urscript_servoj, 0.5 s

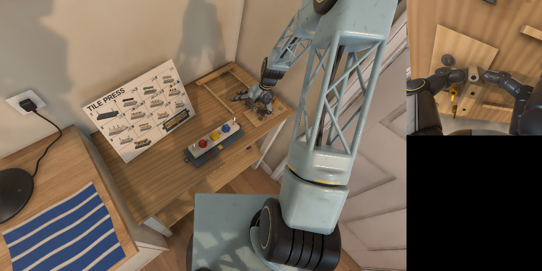R joints 9 42 4 112 0 25 -59, 672 -50 826, 3 4 -100, 61 79 5, 28, tips 0 -27 158, 30 125 157, 0 24 160, -30 125 157. Torso joints 510. Base. Head 1 59. Camera 8 205 1647, 52 1 -85, 2 -100 0
servoj([0.1601, 0.7244, 0.0712, 1.9572, 0.0019, 0.4342, -1.0221])
rq_move(208)
set_thumb([0.000, -0.027, 0.158])
set_index([0.030, 0.125, 0.157])
set_middle([0.000, 0.024, 0.160])
set_ring([-0.030, 0.125, 0.157])
set_torso([0.510])
set_base([0.000, 0.000, 0.0000])
set_head([0.0225, 1.0228])

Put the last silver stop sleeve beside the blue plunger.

servoj([0.1602, 0.7276, 0.0712, 1.9571, 0.0015, 0.4304, -1.0220])
rq_move(216)
set_thumb([0.000, -0.023, 0.157])
set_middle([0.000, 0.020, 0.160])
set_ring([-0.030, 0.124, 0.158])
set_base([0.000, 0.000, -0.0004])
set_head([0.0222, 1.0253])
